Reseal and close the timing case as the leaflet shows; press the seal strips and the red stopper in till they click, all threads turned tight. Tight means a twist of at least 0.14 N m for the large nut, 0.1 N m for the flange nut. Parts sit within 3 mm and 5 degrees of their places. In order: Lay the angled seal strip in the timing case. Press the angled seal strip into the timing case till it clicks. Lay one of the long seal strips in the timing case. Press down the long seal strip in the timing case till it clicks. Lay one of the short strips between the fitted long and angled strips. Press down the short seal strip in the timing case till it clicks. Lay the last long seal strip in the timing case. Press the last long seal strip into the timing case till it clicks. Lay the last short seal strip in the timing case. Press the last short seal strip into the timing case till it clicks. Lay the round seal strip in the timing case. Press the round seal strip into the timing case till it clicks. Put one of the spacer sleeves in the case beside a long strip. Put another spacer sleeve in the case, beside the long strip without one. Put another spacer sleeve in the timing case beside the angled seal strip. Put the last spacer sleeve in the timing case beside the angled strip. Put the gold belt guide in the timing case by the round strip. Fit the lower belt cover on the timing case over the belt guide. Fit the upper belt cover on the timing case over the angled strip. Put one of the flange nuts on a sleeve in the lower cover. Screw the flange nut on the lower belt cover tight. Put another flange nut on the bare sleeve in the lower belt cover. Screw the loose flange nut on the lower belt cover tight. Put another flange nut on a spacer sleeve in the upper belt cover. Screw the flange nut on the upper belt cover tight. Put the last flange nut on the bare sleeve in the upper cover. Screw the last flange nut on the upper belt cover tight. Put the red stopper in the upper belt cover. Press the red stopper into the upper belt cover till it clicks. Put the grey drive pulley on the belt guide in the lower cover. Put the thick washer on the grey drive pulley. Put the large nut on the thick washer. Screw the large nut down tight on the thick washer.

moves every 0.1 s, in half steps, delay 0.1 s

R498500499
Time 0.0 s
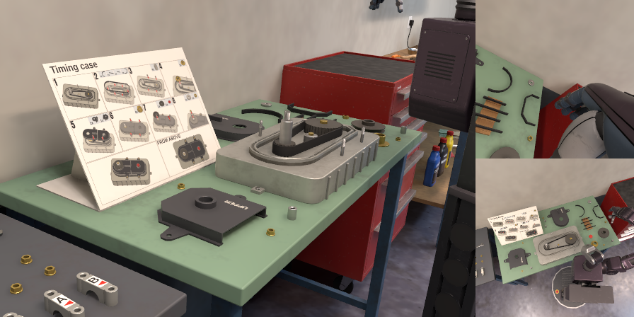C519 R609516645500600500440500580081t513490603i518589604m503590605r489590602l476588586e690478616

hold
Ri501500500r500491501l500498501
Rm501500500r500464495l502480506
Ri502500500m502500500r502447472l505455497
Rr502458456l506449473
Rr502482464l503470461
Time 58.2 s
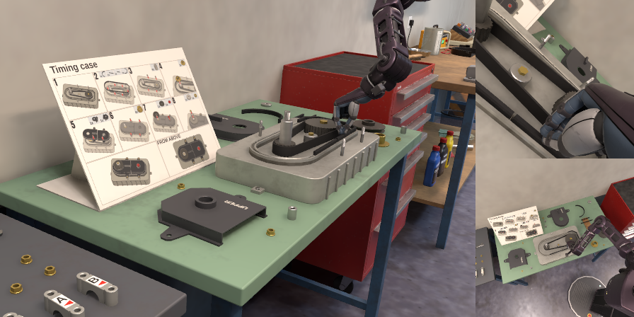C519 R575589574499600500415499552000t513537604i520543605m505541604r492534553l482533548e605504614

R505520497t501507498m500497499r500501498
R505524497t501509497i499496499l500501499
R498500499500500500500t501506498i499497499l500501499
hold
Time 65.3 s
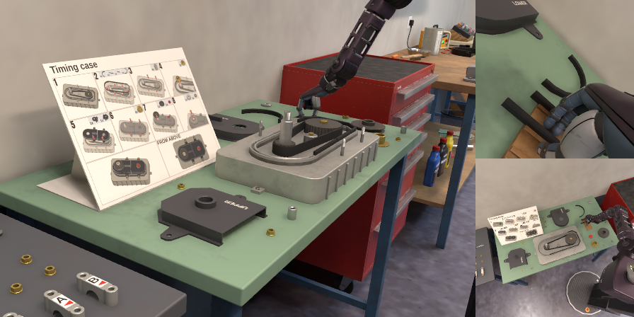C519 R565606664501600500415500552013t513527604i520552605m505552605r491534555l482533550e616503649

Rt500504500i500495500m500495500
Rt500504500i500495500m500495500
Ri500494500m500494500
Rt500499500i500497500m500493499
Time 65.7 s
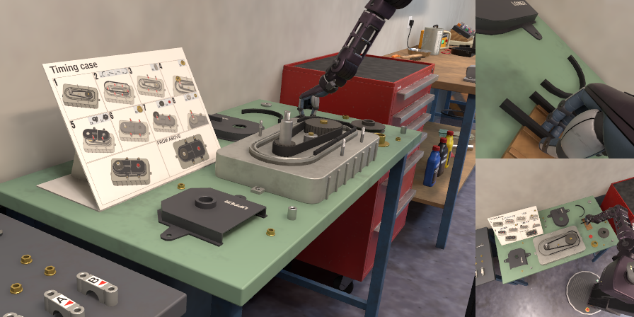C519 R565606664500600500415500552005t513531605i520547606m506549606r491534555l482533550e616503649

Rt500503499i499497499m499497498
Rt500510497i498495498m499495497r500500499l501500499
Rt501516495i498493497m499492496r500500498l501500498
Rt502515494m499491495
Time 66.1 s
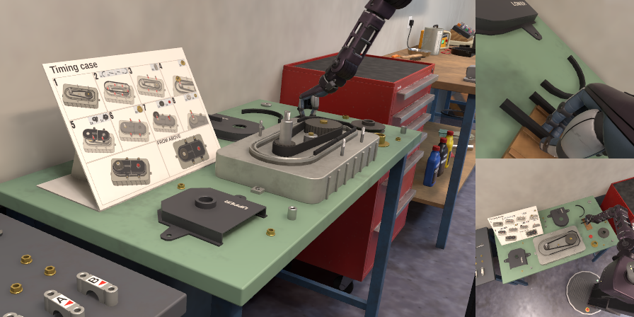C519 R564606664500600500415500552003t513532604i520546606m505548606r491534555l482533549e616503649

R499488492t501511496m499492496r500500498l501500498
R490466484t501508497i499494497m500493496r500500498l501500498
R471446463t501505498m500494497r500500498
R449440442i499495498r500500498l500500498
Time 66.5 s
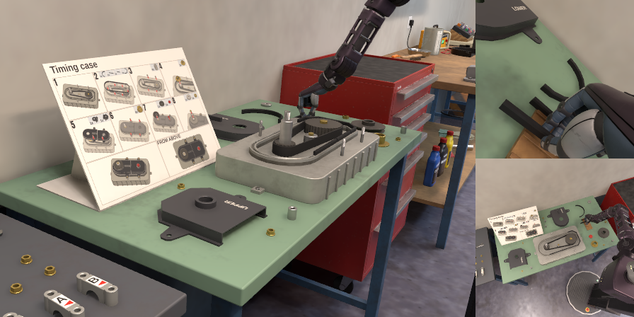C519 R563602663500600500415500552001t513533604i520545605m505546605r491534552l483533547e616501650

R433444421t501506498i499497499m500497499r500500498
R428452411502500501500t501506498m500498499r500500498l500501499
R430456406r500501498l500501499
R434460401t501505498m500498499
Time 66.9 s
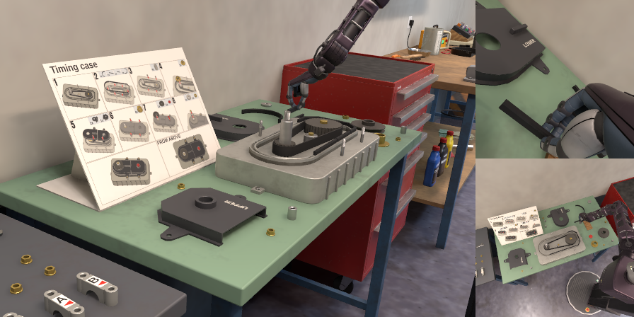C519 R551592649500600501415500552002t513532604i520545605m505547605r492534550l482533545e612495649

R440462398t501505499
R445464394
R449466390500500503500t501505499l500500501
R453470388r500500501e449500449
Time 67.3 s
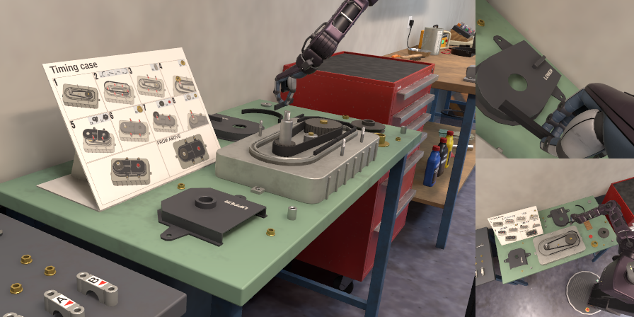C519 R540585630500600501415499552002t513532604i520545605m506547605r492535549l482534544e604495643

R457474386e446500442
R462476383e449502437
R468478382502500501500e453504435
R475482380e454508428
